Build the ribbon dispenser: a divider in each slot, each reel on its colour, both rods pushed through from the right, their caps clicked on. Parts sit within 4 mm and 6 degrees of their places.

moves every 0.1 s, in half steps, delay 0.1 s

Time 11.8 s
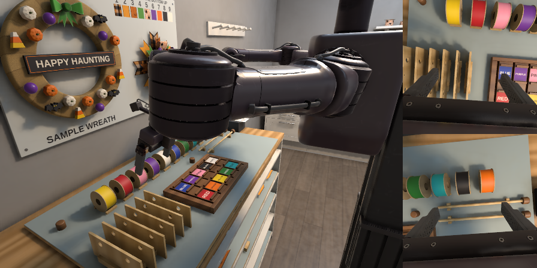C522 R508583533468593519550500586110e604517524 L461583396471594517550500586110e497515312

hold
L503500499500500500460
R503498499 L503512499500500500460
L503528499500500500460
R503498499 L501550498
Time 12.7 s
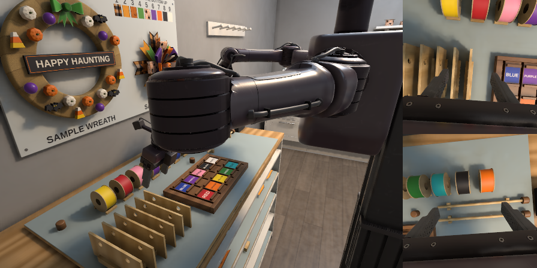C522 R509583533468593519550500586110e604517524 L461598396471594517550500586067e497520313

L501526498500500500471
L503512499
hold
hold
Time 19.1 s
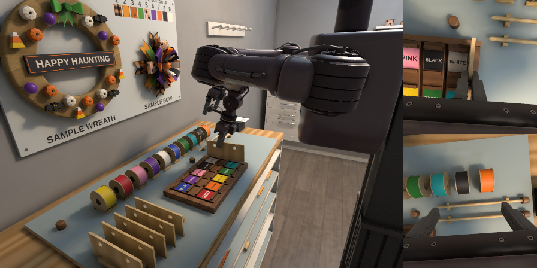C522 R509583533468593519550500586110e604517524 L516609479474596515550500587005e507516406

L499508497
L499508497
L499510497
L499510497
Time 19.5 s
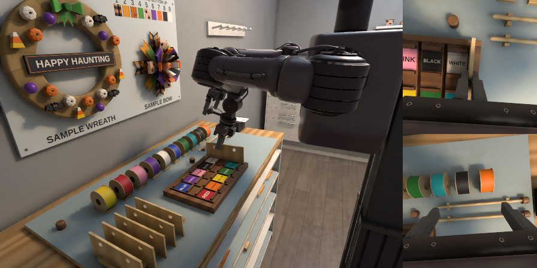C522 R509583533468593519550500586110e604517524 L516612479474596515550500587005e507517406

L502508496501500503500
L504508495503500503500
L504508495505500504500
L502506496504500506500
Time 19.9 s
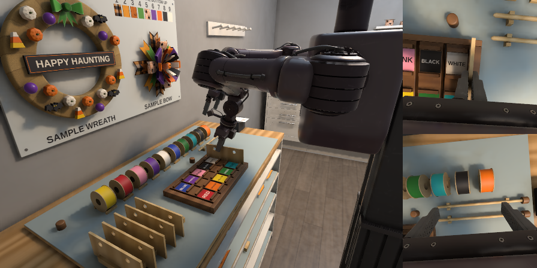C522 R509583533468593519550500586110e604517524 L516614479473595515550500587005e507518406

L502504496503500503519
hold
L502500496500500500500
hold
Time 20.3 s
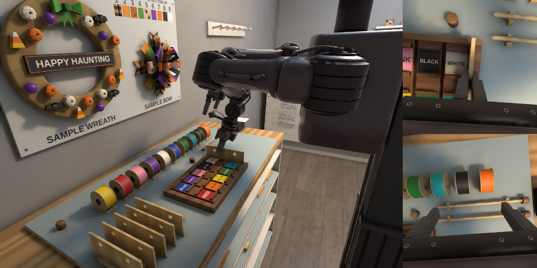C522 R509583533468593519550500586110e604517524 L516616479471594517550500587009e507519406

hold
hold
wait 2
L502482496
L500462496
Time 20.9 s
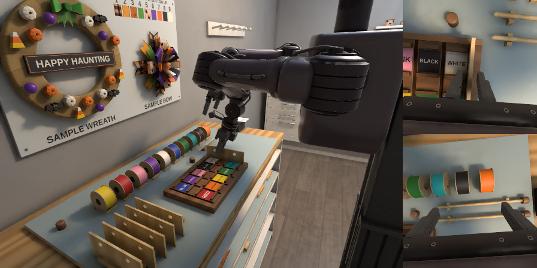C522 R509583533468593519550500586110e604517524 L516616479471594517550500587024e507519406

L492438483
L484428468
L467452443
L451484420e455478435
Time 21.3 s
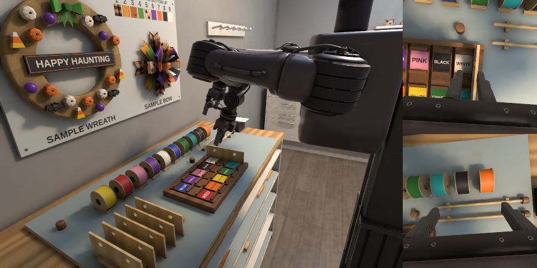C522 R509583533468593519550500586110e604517524 L513603474470594517550500586024e504512402

L442498410
L443502408
L445504409
L447502410
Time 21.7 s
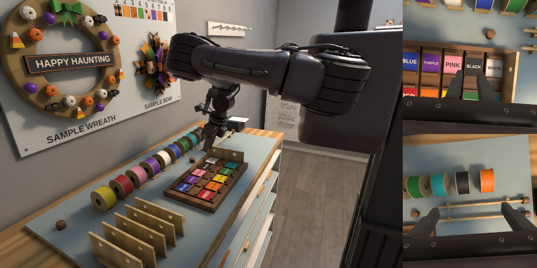C522 R509583533468593519550500586110e604517524 L502602458471594517550500587024e493509384

L447502410
L445502409
L443502408e490494403
L445502409
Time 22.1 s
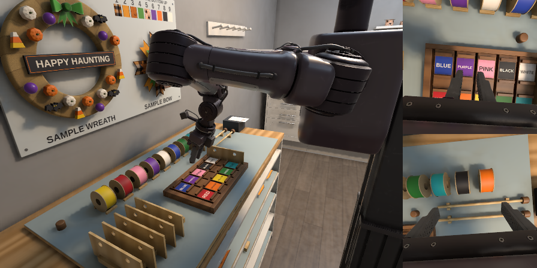C522 R509583533468593519550500586110e605517525 L489603436471594517550500586024e487508363

L445504409
L445504409
L445502409
L444502411e524506410
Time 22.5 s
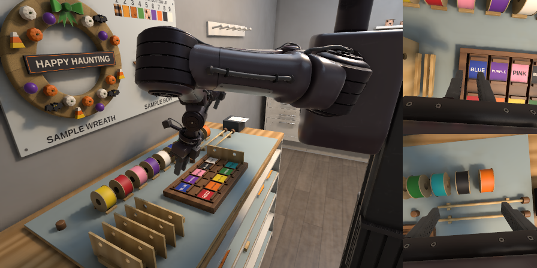C522 R509583533468593519550500586110e605517525 L476604416471594517550500586024e488508340

L446502411e529504418
L446502411
L450504418
L455504426
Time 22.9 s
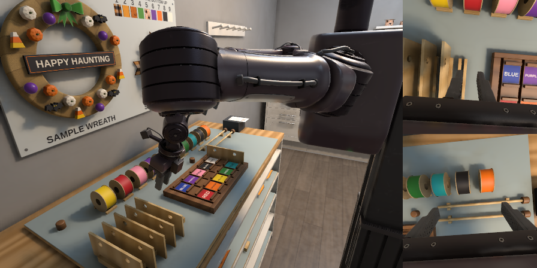C522 R509583533468593519550500586110e605517524 L464605397471594517550500586024e494510319

L468504446e522522462
L482502468e511520481
L493500486e502508496
L500498496499500502500
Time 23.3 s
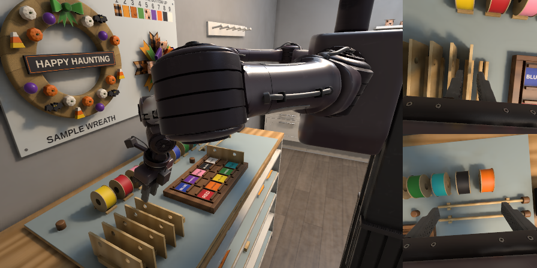C522 R509583532468593519550500586110e604517524 L457606387471594517550500587024e500515309

L503500499
hold
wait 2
L504498502
hold
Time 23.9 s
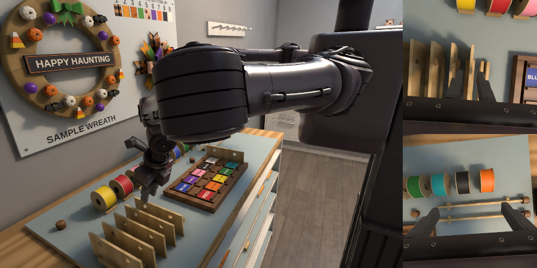C522 R509583532468593519550500586110e604517524 L457606387470594517550500586024e500515308

hold
hold
L503508499
L503522499
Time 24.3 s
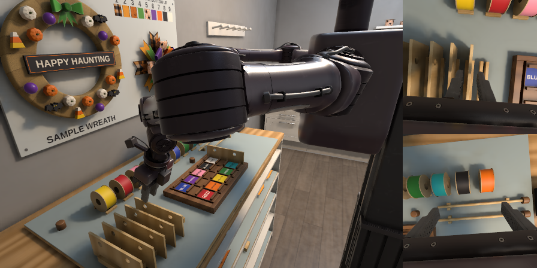C522 R509583533468593519550500586110e604517524 L457606387470594517550500586024e500515309

L503538499
L503548499
L502540501
L503524499500500500476
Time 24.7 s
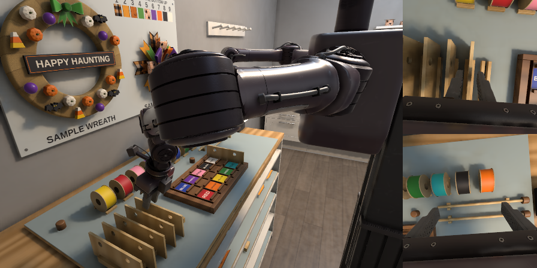C522 R509583533468593519550500586110e604517524 L457614387470594517550500586024e499517310

L503510499
hold
hold
hold
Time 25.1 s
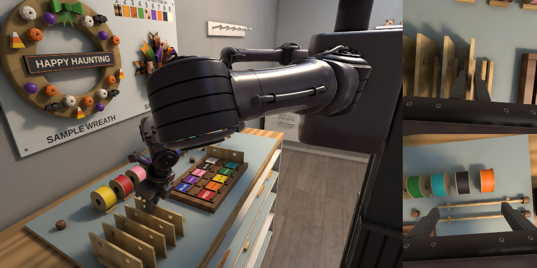C522 R509583532468593519550500586110e604517524 L457617387470594517550500586006e498518311

hold
hold
L503484499
L503464499
L506440505
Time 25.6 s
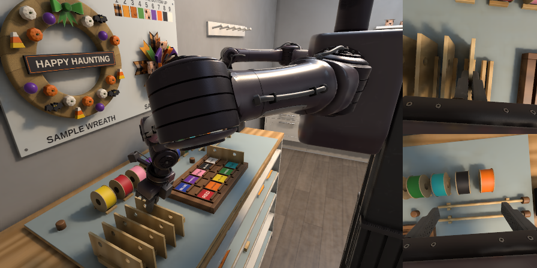C522 R508583533468593519550500586110e604517524 L457616387470594517550500586005e498518311

L514426517e497476507
L530444545e480472535
L546474572499500497500e462480564
L555494582e457484584
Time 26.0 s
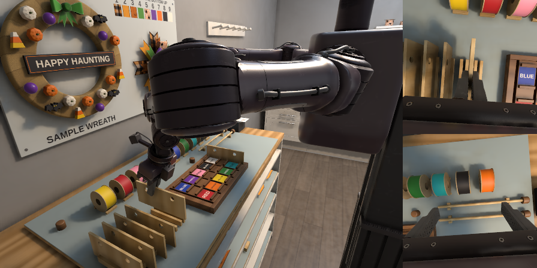C522 R509583532468593519550500586110e604517525 L459604390470594517550500587005e498513312

L558500586
L557500583
L557498583499500497500
L557500581
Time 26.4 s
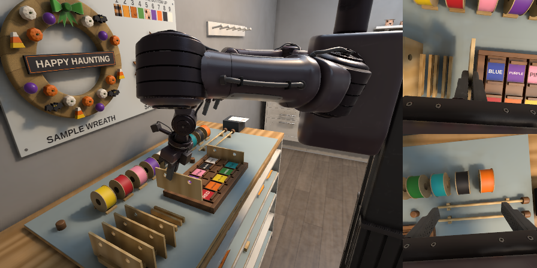C522 R508583533468593519550500586110e604518525 L472603411471594516550500587005e490510330

L557500583
L557500583e492494604
L557500583501500498500
L555498582
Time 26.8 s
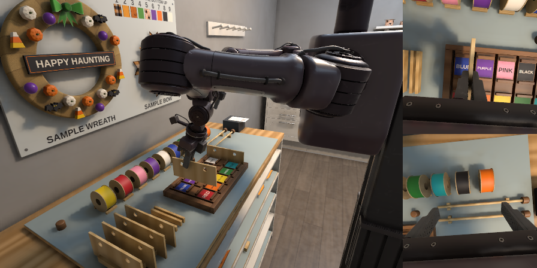C522 R509583533468593519550500586110e604517524 L485604429473595515550500587005e486510352

L555500582499500497500
L556500580
L556500580
L553498577501502498500
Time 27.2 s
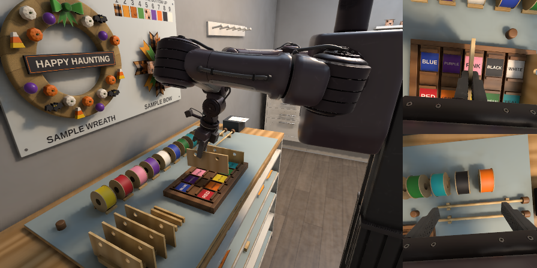C522 R509583533468593519550500586110e605517525 L495604446474595515550500587005e489511374

L547500570
L538506552500500500500
L527514537e527506547
L514516517e516506527
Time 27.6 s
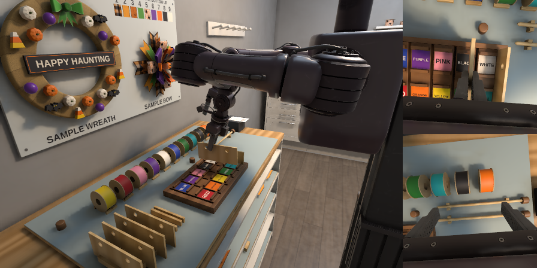C522 R509583533468593519550500586110e604517524 L506604463475596515550500586005e496513391

L505514504
L501508498
hold
hold
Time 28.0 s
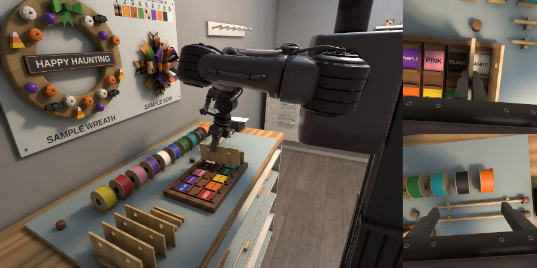C522 R509583533468593519550500586110e604517524 L509608467475596515550500587005e498514394

hold
hold
hold
L500498496
L499498493
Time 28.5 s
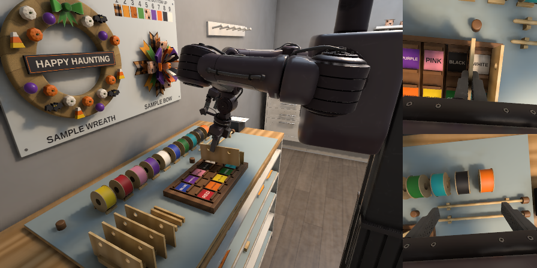C522 R509583533468593519550500586110e604517524 L509608467475596515550500586005e498514394

hold
hold
hold
L501502498
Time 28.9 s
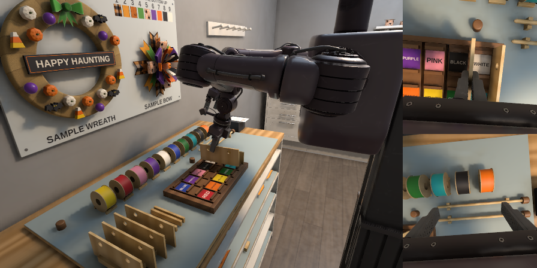C522 R509583533468593519550500586110e604517524 L509608466475596515550500586005e498514394

L501506498
L502508496501500498500
L502510496
L499510497
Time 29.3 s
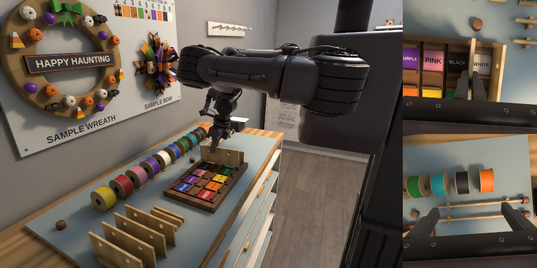C522 R509583533468593519550500586110e604517524 L509610466475596515550500586005e498515394

L498510499
L498508499
L499508497
L499508497
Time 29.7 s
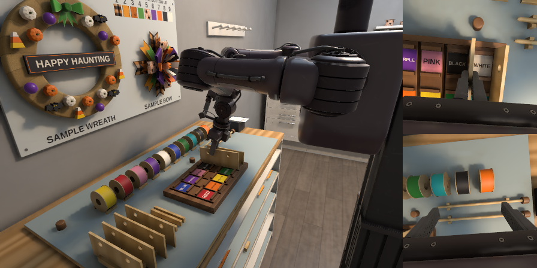C522 R509583533468593519550500586110e604517524 L508612466475596515550500587005e498517394

L502510496501500503500
L502508496502500505500
L504508495502500505500
L503506497503500503500
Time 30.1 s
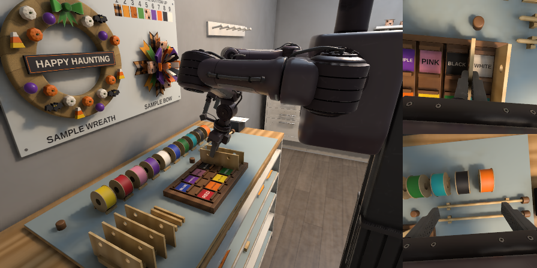C522 R509583533468593519550500586110e604517524 L508614466473595516550500586005e498518395

L502506496503500503519
L502502496
L502500496
L502500496
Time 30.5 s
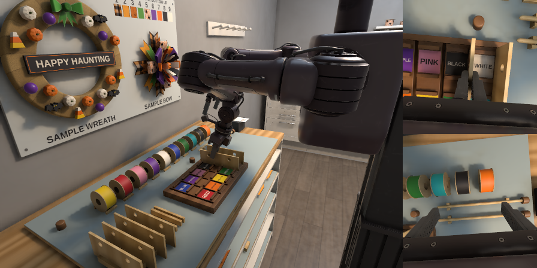C522 R509583533468593519550500586110e604517524 L509616466471594517550500587005e498519395

hold
hold
L502498496
hold
hold
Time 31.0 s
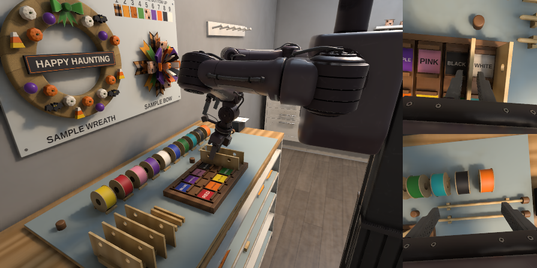C522 R509583533468593519550500586110e604517524 L509616466471594517550500586024e498519395

L501482498
L500464496
L495442487
L486430474e491446476
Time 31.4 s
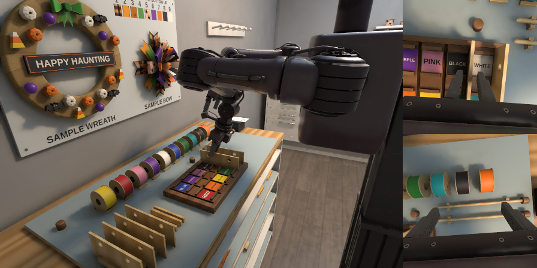C522 R509583533468593519550500586110e604517524 L509611466471594517550500586024e498517394

L470450446e480444451
L454480424e471466429
L446498411e468486417
L444502411
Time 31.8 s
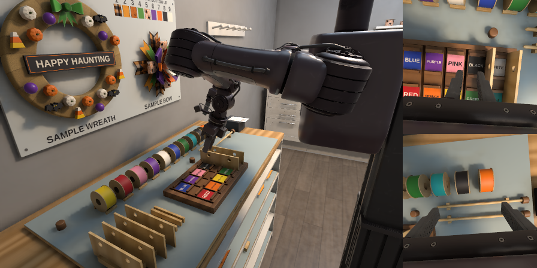C522 R509583533468593519550500586110e604517524 L501602454471594517550500586024e493507383

L448504412
L448502412e480510400
L447500414
L448502412
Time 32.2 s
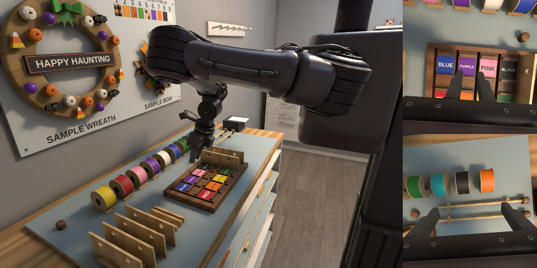C522 R509583533468593519550500586110e604517524 L490603437471594517550500586024e487506362

L446502411
L446504411
L446504411
L448502412e524508410
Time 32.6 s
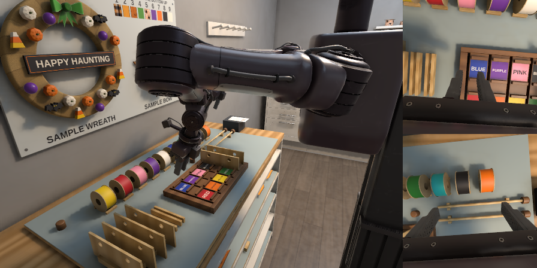C522 R509583533468593519550500586110e605517525 L476604416471594517550500586024e488508339

L447502414e529504418
L447502414
L447502414
L449502415
